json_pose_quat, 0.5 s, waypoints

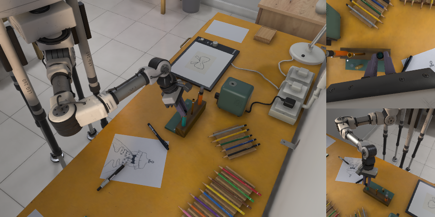R 693 275 985, 39 24 -89, 52 -85 0, 17. Base. Camera 1197 -262 1825, -50 43 -75, 64 77 1
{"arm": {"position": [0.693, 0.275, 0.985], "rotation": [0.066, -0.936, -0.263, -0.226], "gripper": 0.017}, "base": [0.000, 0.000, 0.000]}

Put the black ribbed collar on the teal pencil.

{"arm": {"position": [0.693, 0.275, 0.971], "rotation": [0.067, -0.936, -0.263, -0.225], "gripper": 0.007}}
